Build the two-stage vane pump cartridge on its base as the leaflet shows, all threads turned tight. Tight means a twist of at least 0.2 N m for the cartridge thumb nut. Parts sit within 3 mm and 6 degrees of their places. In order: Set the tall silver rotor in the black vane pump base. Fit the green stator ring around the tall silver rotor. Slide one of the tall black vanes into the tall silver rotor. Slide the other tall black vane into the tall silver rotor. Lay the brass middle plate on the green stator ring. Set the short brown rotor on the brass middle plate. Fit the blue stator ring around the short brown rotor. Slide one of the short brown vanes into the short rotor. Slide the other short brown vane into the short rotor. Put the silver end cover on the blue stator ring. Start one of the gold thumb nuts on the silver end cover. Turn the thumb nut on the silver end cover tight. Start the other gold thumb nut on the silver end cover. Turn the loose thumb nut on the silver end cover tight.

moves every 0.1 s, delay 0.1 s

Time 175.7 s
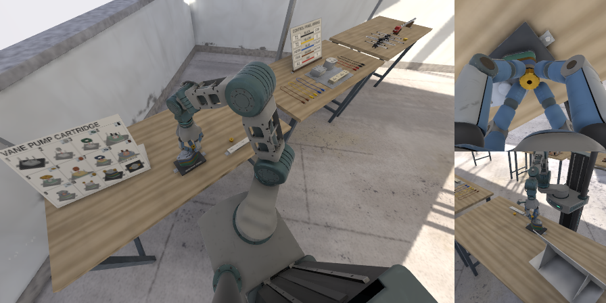C556 R459654360500600499567499426023t500478658i520500658m500520658r478500658e514555330

R500500500501547500500t500514493i480500489m500480489r521500489
R500500500501553500500e501502499
R500499500500555500500t500513494
R500499501500556500500r519500490
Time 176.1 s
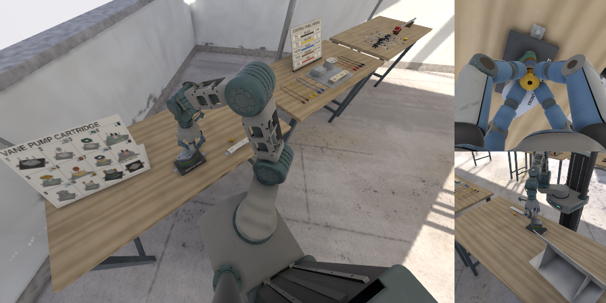C556 R459654360500600500512500401020t500480656i519500657m500519657r480500657e515555330

R500500501500555500500
R500499501500555500500
R500499501500555500500
R500499501500555500500
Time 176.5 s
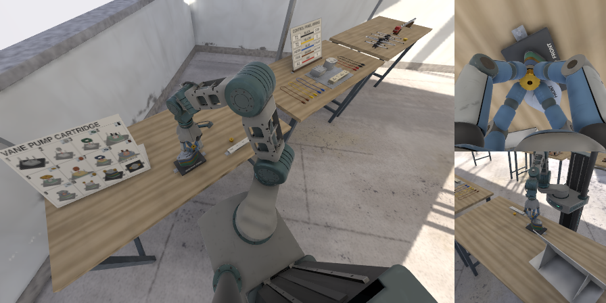C556 R458654360500600500437500423020t500480656i519500657m500520657r480500657e514555330

R500499501500556500500
R501499501500556500500
R501499501500555500500
R501499501500555500500e502502500
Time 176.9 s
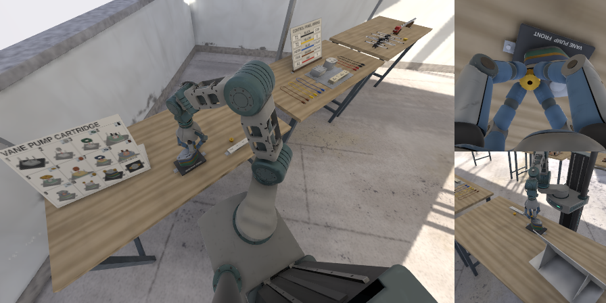C556 R459654360500600500400500502020t500480657i519500657m500520657r480500657e514554330

R501499501500555500500
R501499501500555500500
R501500501500555500500
R501499500500556500500
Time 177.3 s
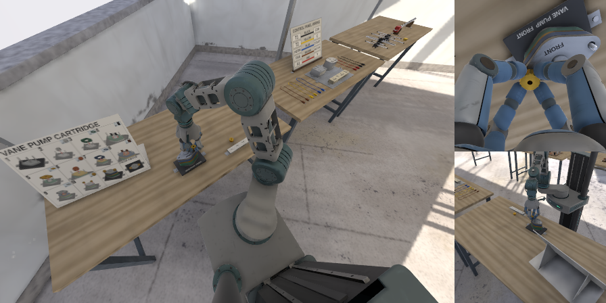C556 R458654360500600500432501573020t500480657i519500657m500519657r480500657e514554330

R501499500500556500500
R501499500500555500500
R501499500500555500500
R501499500500555500500
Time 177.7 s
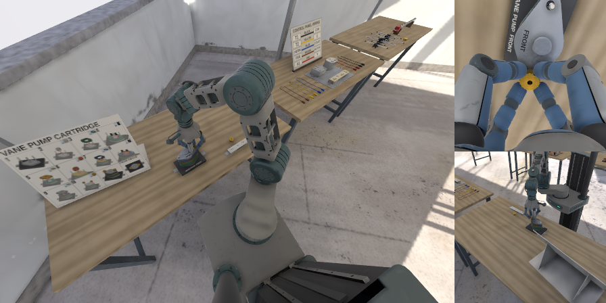C556 R458654360500600500506500600020t500480657i519500657m500519657r480500657e513553330

R501499500500555500500e501501500
R501499500500555500500
R501499500500555500500
R501500500500555500500
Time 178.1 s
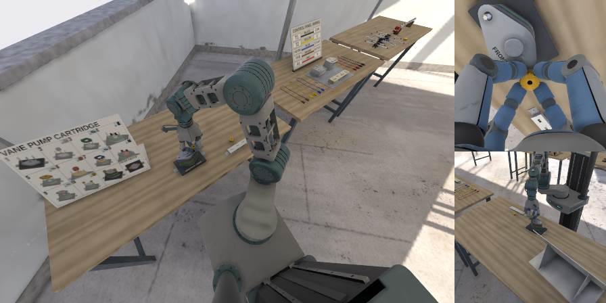C556 R458654360500600500569500572020t500480657i519500657m500519657r480500657e513553330

R501499500500555500500
R500499500500555500500
R500500500500552500500
R500499500500533500500
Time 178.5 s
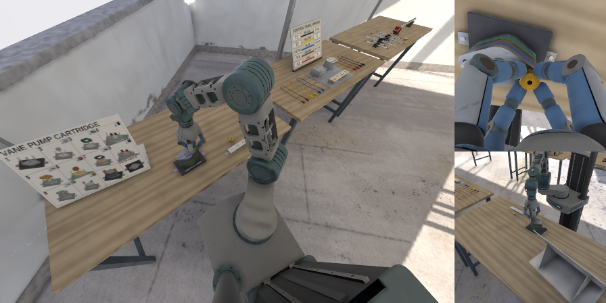C556 R458654360500600500600500491020t500480657i519500657m500519657r480500657e513552330

hold
R500499500500502500500
hold
hold
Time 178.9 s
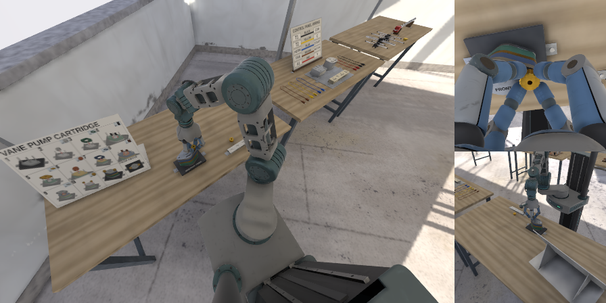C556 R459654360500600499596500471020t500480657i519500657m500519657r480500657e513552330

R500499500500499500500t500506497i490500495m500490495r510500495
R500499500500496500500t500499500i499500500m500499500r499500500
R500499500500487500500t500498500i502500500m500502500r498500500
R500500500500476500500t500496500i504500500m500504500r496500500
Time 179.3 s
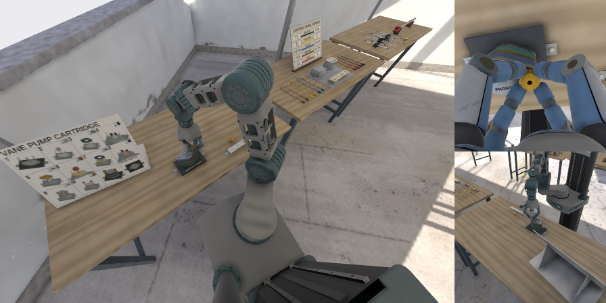C556 R459654360500600499597500476023t500479657i520500657m500520657r478500657e513552330

R500500500500461500500e503503501
R500500500500448500500
R501500499500442500500
R500500499500441500500i502500500m500501500
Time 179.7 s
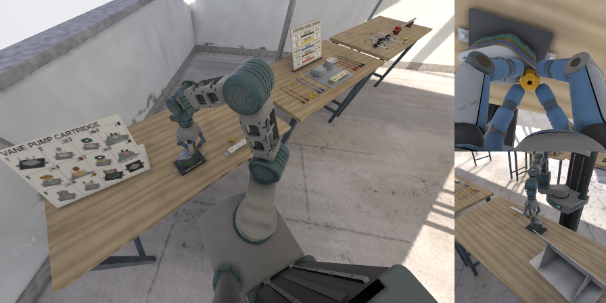C556 R458654360500600500593500536029t500475657i523500657m500524657r475500657e513553330

R500500500500441500500t500499500m500502500r499500500
R501500501500441500500i502500500
R500500500500440500500
R500500500500440500500
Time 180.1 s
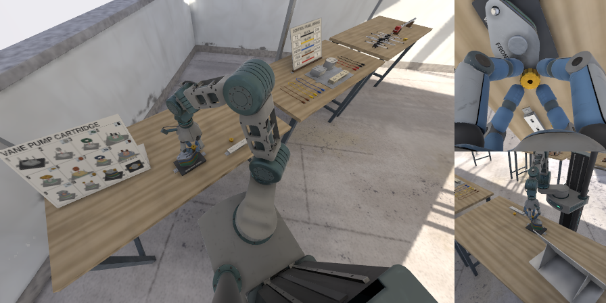C556 R458654360500600500533500594032t500475657i525500657m500525657r474500657e513553330

R500500500500441500500
R500500500500441500500
R500500500500441500500e501504501
R500499500500441500500
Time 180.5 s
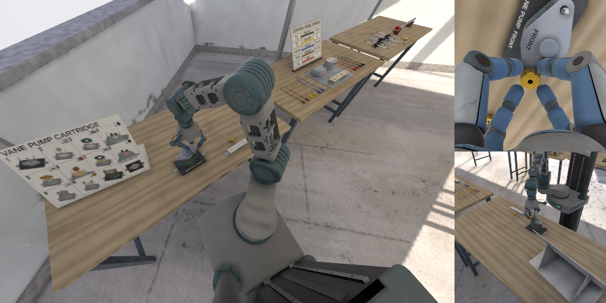C556 R458654360500600500459500591032t500474657i526500657m500526657r474500657e514553330

R500499500500441500500
R499500500500441500500
R499500500500441499500
R500500500500441500500
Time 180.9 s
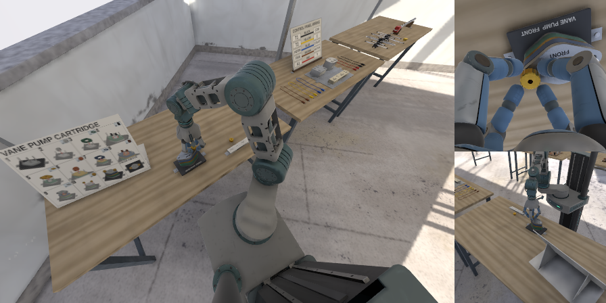C556 R458654360500600500402500518032t500474657i526500657m500526657r474500657e514554330

R500500500500441500500
R501500500500440500500
R500499500500440500500
R500500500500441500500
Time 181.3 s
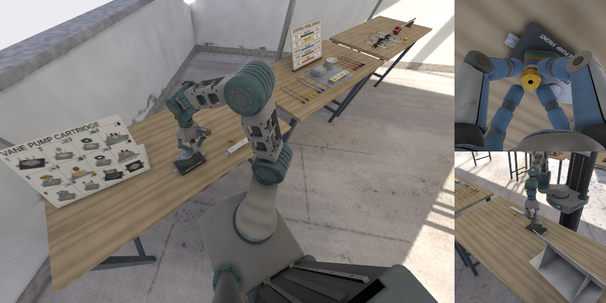C556 R458654360500600499423500436032t500474657i526500657m500526657r474500657e514554330

R500500499501441500500e501504499
R500500499501441500500
R501499500500441500500
R500500500500441500500
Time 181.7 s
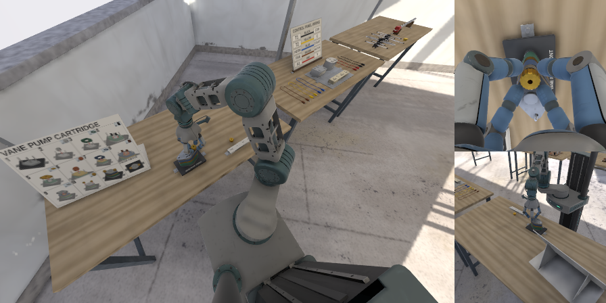C556 R458654360500600500498500400032t500474657i526500657m500526657r474500657e514555330

R499500500500441500500
R500499499500445500500
R500499500500465500500
R500500500500486500500
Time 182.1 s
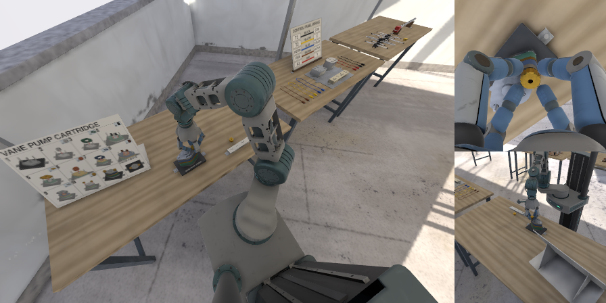C556 R458653360500600500571500429032t500474657i526500657m500526657r474500657e514555330

hold
hold
R500500500500502500500t500503500i496500500m500496500r504500500
R500500500500503500500
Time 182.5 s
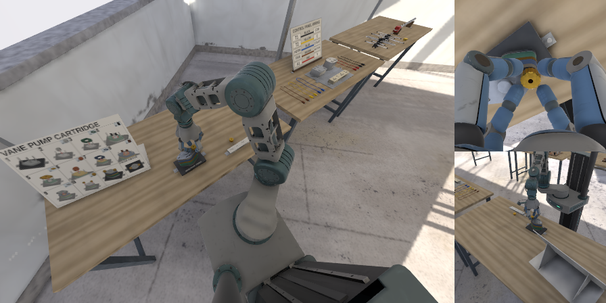C556 R458653360500600500575500433032t500475657i526500657m500526657r474500657e514555330

R500500500500505500500t500504500
R500500501500507500500t500504500i496500500m500496500r504500500
R500500500500512500500i496500500m500496500r504500500
R500500500500520500500t500501500i501500500m500501500r504500500
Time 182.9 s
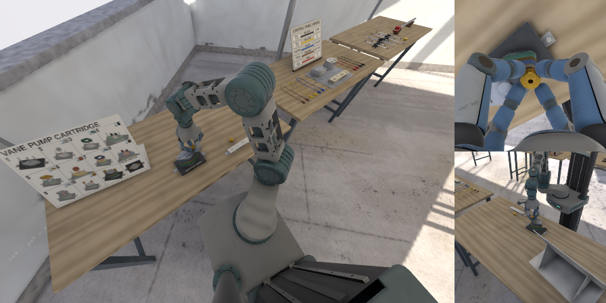C556 R458653360500600500569500427024t500479657i522500657m500522657r478500657e514555330

R500500500500534500500t500502499i495500498m500496498r504500498
R500500500500547500500t500507497i487500494m500488494r512500494
R501500500500553500500t500512493i479500489m500480489r519500489
R501500500500555500500t500513494i479500489m500480490e502503500
